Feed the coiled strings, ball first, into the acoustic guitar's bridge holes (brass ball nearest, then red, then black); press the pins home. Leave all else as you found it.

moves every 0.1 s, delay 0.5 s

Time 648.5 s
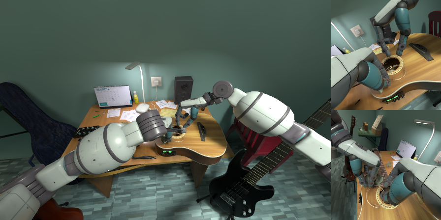C540 R518617357473590467413491548005t522540653i524576655m508555593e635593286 L502628343518598500496501400000t522452654i525434656m509444578e388614281 E494540

hold
hold
hold
hold
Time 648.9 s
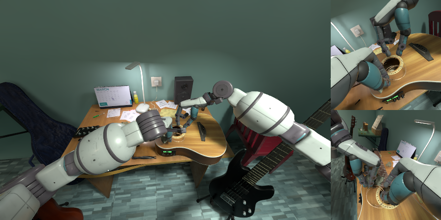C540 R518617357473590467413491548005t522540653i524576655m508555593e635593286 L502628343518598500496501400000t522452654i525434656m509444578e388614281 E494540

hold
hold
hold
hold
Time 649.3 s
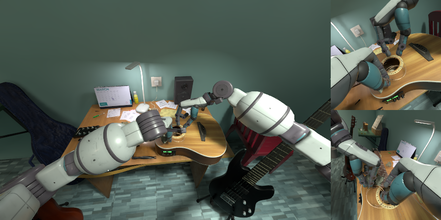C540 R518617357473590467413491548005t522540653i524576655m508555593e635593286 L502628343518598500496501400000t522452654i525434656m509444578e388614281 E494540

R502500496499507502500e511496489 L498497501500499494500
R504500491497514504500t500503499i501496499m500500499e519494479 L495493501499499488500
R506500487496518505500t500501500i500499500m500500501 L493491501499498485500
R505499486496518505500t500502500i500498500m500499500 L494491501500498485500
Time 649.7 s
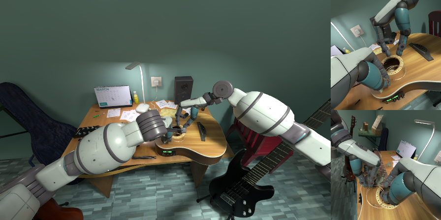C540 R518617357473590467413491548005t522540653i524576655m508555593e635593286 L502628343518598500496501400000t522452654i525434656m509444578e388614281 E494540

R505500488496518505500t500506499i501494499m500500497 L494493501500498485500
R505500489496518505500t501512497i502488496m500499496 L494493502500499486500
R505500488496518505500t500498501i500502501m500500501 L496495501500499490500
R504500487496518505500i499507502
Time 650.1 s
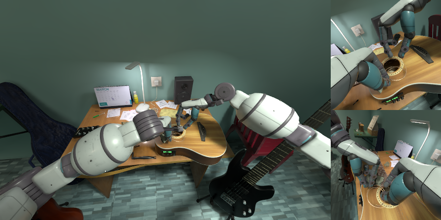C540 R518618356468589468418491556005t522540653i524576655m508555593e639592282 L502627343525597499497500400000t522452654i525434656m509444578e385615278 E494540

R504500487496518505500t499493502
R505500488496518505500
R505500488496517505500
R504500487496517505500
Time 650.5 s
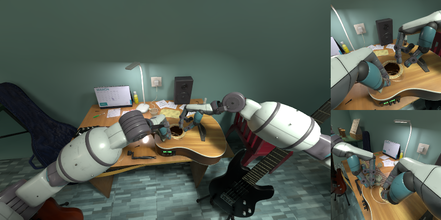C540 R520617352456585472433490573000t522544652i524571654m509554591e647589272 L500624344542591500499500400000t522452654i525434656m509444578e379618270 E494540

R503500487496518505500
R503500488496517504500
R502500492498511503500e505498489
hold
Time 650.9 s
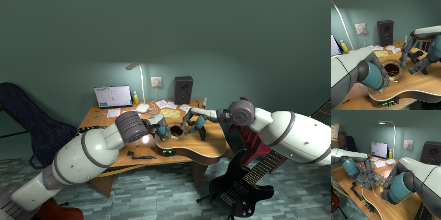C540 R521617347443580481457491590003t522541653i524575655m509554593e654585262 L500623344547588500500500400000t522452654i525434656m509444578e378619268 E494540

hold
L500500501
hold
hold
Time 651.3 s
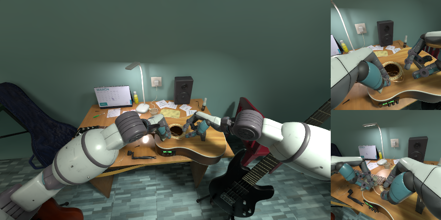C540 R523617343435575490478494597003t521541653i524575655m509554593e658584254 L500623344547588500500500400000t522452654i525434656m509444578e378619268 E494540

hold
hold
R497502500495505500500
R494503500490510501500
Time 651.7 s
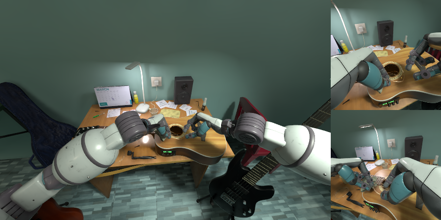C540 R523616341433574494484494599003t521541653i524575655m509554593e659583253 L500622344547588500500500400000t522452654i525434656m509444578e378619268 E494540

R492504499487512501500
R492504499487512501500
R492504500487512500500
R492504500487512500500
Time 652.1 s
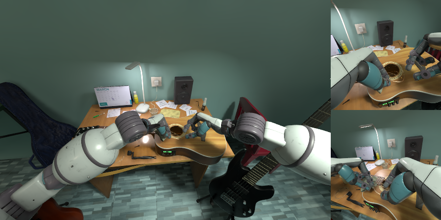C540 R523616341433574493484495599003t521541653i524575655m509554593e659583253 L500622344547588500500500400000t522452654i525434656m509444578e378619268 E494540

R492503500487512500500
R492504499487512501500
R492504500487512501500
R492504500488512500500
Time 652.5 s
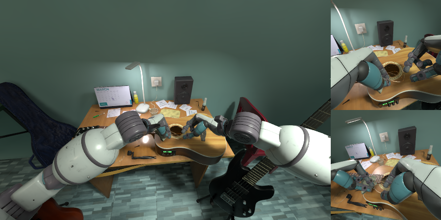C540 R520618341431572492499510599003t521541653i524575655m509554593e655589256 L500622344547588500500500400000t522452654i525434656m509444578e379619268 E494540

R495502500492508499500
hold
R500500500
R500500500500499500500
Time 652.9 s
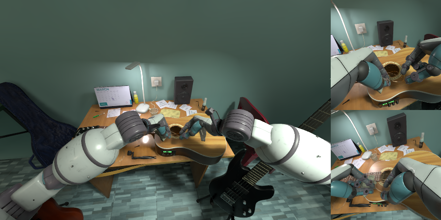C540 R517619341429570491515528595003t521541653i524575655m509554593e649596261 L500622344547588500500500400000t522452654i525434656m509444578e379619268 E494540

R500500500
hold
R498502500
R495506500
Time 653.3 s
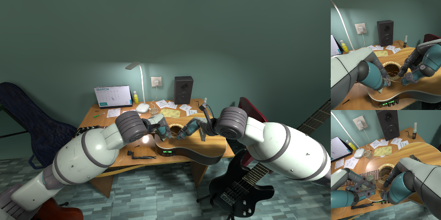C540 R515620341428569491526539588003t521541653i524575655m509554593e645601265 L500622344547588500500500400000t522452654i525434656m509444578e379619268 E494540

R493509501
R492509501
R492508501
R493507499
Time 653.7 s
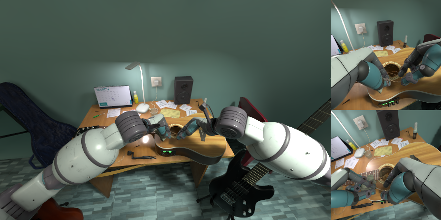C540 R515620341428569490525539589003t521541653i524575655m509554593e645601265 L500622344547588500500500400000t522452654i525434656m509444578e379619268 E494540

R495505499
hold
hold
hold
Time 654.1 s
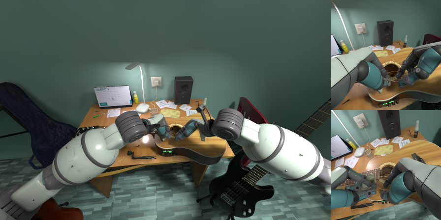C540 R512623341428569490525539589003t521541653i524575655m509554593e642603265 L500622344547588500500500400000t522452654i525434656m509444578e379619268 E494540

hold
hold
hold
hold
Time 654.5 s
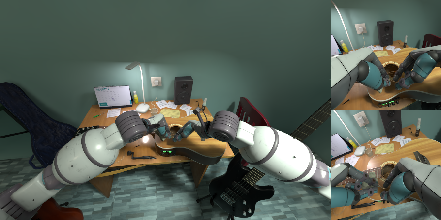C540 R510625341428569490525539589003t521541653i524575655m509554593e641606266 L500622344547588500500500400000t522452654i525434656m509444578e379619268 E494540

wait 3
Rt500503500i500496500
Rt500506500i501494500
Ri501494500
Rt500505500i501493500
Rt500504500i501494500
Rt500504500i501493499
Rt500505500i501493498
Rt500505500
Rt500507499i500496499
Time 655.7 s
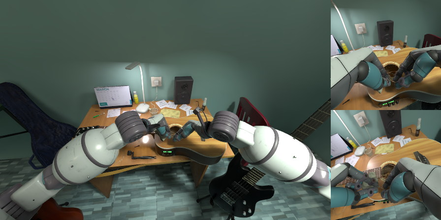C540 R510625341428569490525539589000t521546653i525571655m509554593e641606266 L500622344547588500500500400000t522452654i525434656m509444578e379619268 E494540

Rt500507498i500494498m500500499
Rt501512496i502489496m500500497
Rt502516494i503483494m500499496
Rt502517494i503482493m500500496
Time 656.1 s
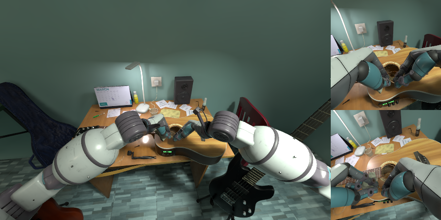C540 R510625341428569490525539589000t522549654i525566655m509554593e641606266 L500622344547588500500500400000t522452654i525434656m509444578e379619268 E494540

Rm500500496
Rm500500496
Rm500500496
Rm500500496
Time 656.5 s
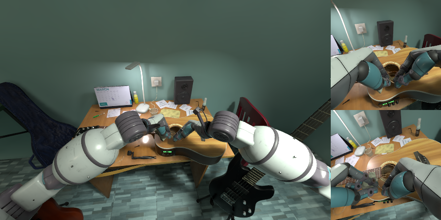C540 R510625341428569490525539589000t521550654i525565655m509554593e641606266 L500622344547588500500500400000t522452654i525434656m509444578e379619268 E494540

Rm500500496
Rm500500496
Rm500500497
Rm500501497
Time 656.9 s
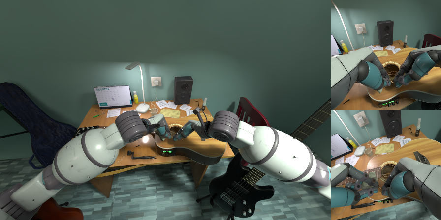C540 R510625341428569490525539589000t521550654i525564655m509554587e641606266 L500622344547588500500500400000t522452654i525434656m509444578e379619268 E494540

hold
Rm500502498
Rm500501499
hold
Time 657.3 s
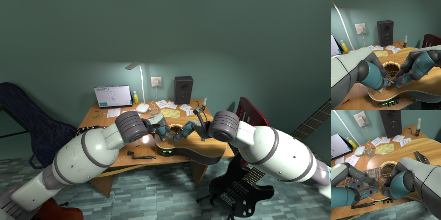C540 R510625341428569490525539589000t521550654i525564655m509554582e641606266 L500622344547588500500500400000t522452654i525434656m509444578e379619268 E494540

hold
R499497501
R499494501
R499492502
R499492502e500496505
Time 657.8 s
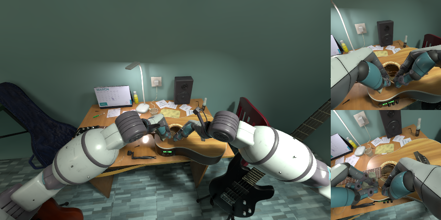C540 R510625341428569490525539589000t521550654i525564655m509556578e641606266 L500622344547588500500500400000t522452654i525434656m509444578e379619268 E494540

R498493503e499496506
R498494503
R497495505t501506498i501495499
R497495506t501502499i501499500m500499503
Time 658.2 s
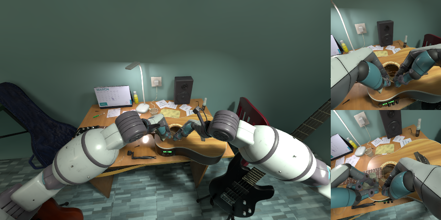C540 R510624341428568490525539589000t521550654i525564655m509556578e640605267 L500622344547588500500500400000t522452654i525434656m509444578e378619268 E494540

R497497507t501501499i501500500m500499507
R499499508t500500499i500501500m500499509
R500500508t500502499m500499509
R501501508i500501500m500500506
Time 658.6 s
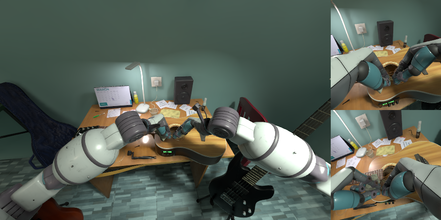C540 R509621342428569490525539589000t521550654i525564655m509556578e640604269 L500623344547588500500500400000t522452654i525434656m509444578e378619268 E494540

R501503507m500500504
R501505506
R501503504
Rm500500501
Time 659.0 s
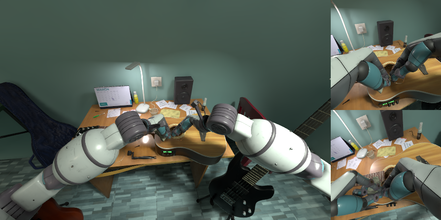C540 R508620345428569490525539589000t521548654i526565655m509555585e638605271 L500623344547588500500500400000t522452654i525434656m509444578e379619268 E494540

hold
hold
Rt500503499
hold
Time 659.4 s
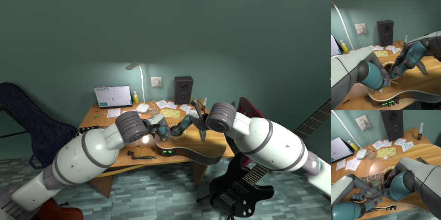C540 R509621348428569490525539589000t521547654i526564655m509554591e637605272 L500623344547588500500500400000t522452654i525434656m509444578e378619268 E494540

hold
hold
hold
hold
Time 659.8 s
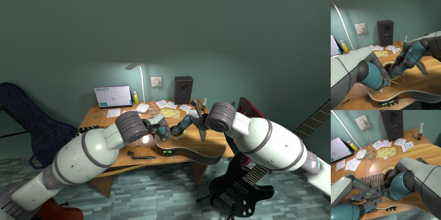C540 R509621348428569490525539589000t521547654i526564655m509554592e637605272 L500623344547588500500500400000t522452654i525434656m509444578e378619268 E494540

hold
hold
hold
hold
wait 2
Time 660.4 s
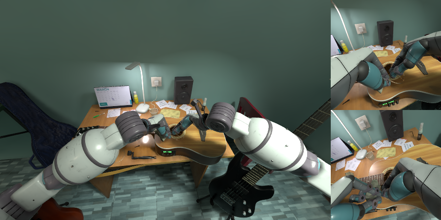C540 R509621348428569490525539589000t521547654i526563655m509554592e637605272 L500623344547588500500500400000t522452654i525434656m509444578e378619268 E494540

hold
hold
hold
hold
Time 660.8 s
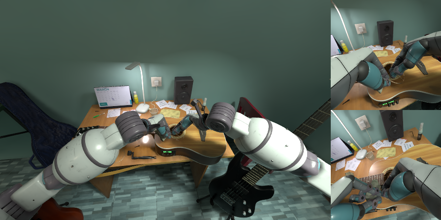C540 R509621348428569490525539589000t521547654i526563655m509554592e637605272 L500623344547588500500500400000t522452654i525434656m509444578e378619268 E494540

hold
Rt500503499i500503501
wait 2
Rt501506498i501496499m500500498
Rt501509497i501492497m500500497
R503499499t501506498i501495498
R508497497t500496500i499505500m500500501
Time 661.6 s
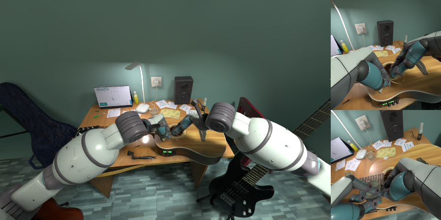C540 R509621348428569490525539589000t521547654i526564655m509554592e637605272 L500623344547588500500500400000t522452654i525434656m509444578e378619268 E494540

R510496495t500488500i498512500m500500503
R509498493t500487500i498513500m500500504
R506501490t500491500i498509500m500500502
R504503489
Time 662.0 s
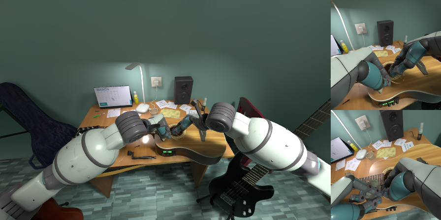C540 R509621348428569490525539589000t521550652i526565655m509554590e637605272 L500623344547588500500500400000t522452654i525434656m509444578e378619268 E494540

R503504489t500500501i499500500
R501504491
R499506493
R496507496t501501500
